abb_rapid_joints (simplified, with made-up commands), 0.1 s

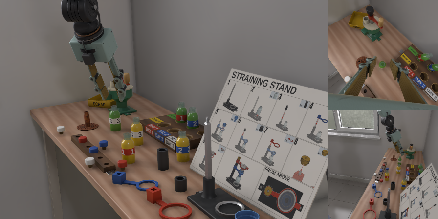R joints -41 58 95 -1 0 1, 769 650 137, 34 30 -89, 66 -75 0, 55. Torso joints 260. Base. Camera 230 -920 554, 40 87 -28, 90 -43 -5
MoveAbsJ [-41.4,58.5,94.7,-1.0,-0.3,1.1], v10, fine, tool0;
g_MoveTo 54.9;
Set_torso [259.9];
Set_base [0.0,0.0,0.0];

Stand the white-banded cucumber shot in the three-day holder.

MoveAbsJ [-41.4,59.4,94.6,2.0,-1.2,-1.8], v150, fine, tool0;
Set_base [0.0,-0.2,0.0];
